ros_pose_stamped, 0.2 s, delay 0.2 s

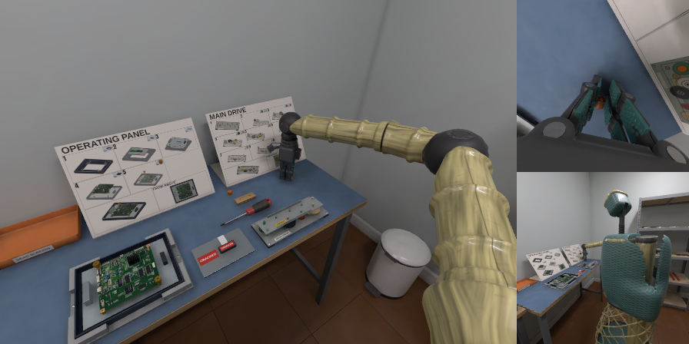R 846 -410 22, -1 0 -100, 74 -67 0, 17. Base. Head -20 35. Camera 133 -30 606, 77 -27 -58, -33 -94 0
pose: {position: {x: 0.8464, y: -0.4102, z: 0.0220}, orientation: {x: -0.914, y: -0.406, z: 0.003, w: 0.001}}
gripper: {position: 0.0167}
base: {forward: 0.0000, left: 0.0000, turn_left: 0.000}
head: {pan: -0.341, tilt: 0.619}

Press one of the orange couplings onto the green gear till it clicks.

pose: {position: {x: 0.8468, y: -0.4124, z: 0.0320}, orientation: {x: -0.933, y: -0.354, z: -0.057, w: 0.023}}
gripper: {position: 0.0000}
